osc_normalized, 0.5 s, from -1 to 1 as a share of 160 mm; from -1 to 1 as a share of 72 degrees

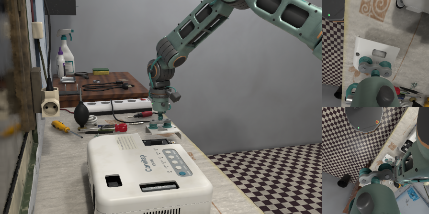R 457 50 1138, 0 0 -100, 0 100 0, 40. L 611 136 791, -1 0 -100, 71 71 -1, 0. Camera 127 1036 1154, 45 -85 -28, -88 -48 2

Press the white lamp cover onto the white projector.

[-0.001, 0.001, 0.000, 0.000, 0.000, 0.000, -1.00, -0.048, 0.103, 0.201, 0.000, 0.000, 0.000, 1.00]
